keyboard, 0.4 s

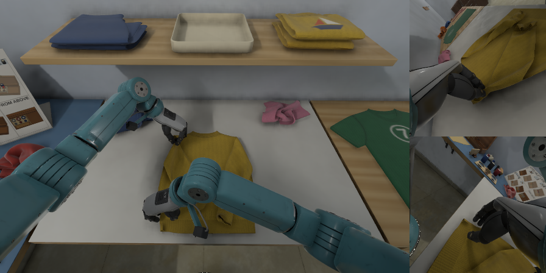R -110 536 166, 0 100 0, -100 0 4, 27, tips 15 26 125, 21 68 125, 4 67 125. L -103 517 418, -7 100 0, -100 -7 -3, 0, tips 15 -39 125, 22 -52 126, 6 -49 125. Base. Head 0 50. Camera 564, 0 76 65, 100 0 0

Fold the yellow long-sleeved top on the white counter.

R> f5
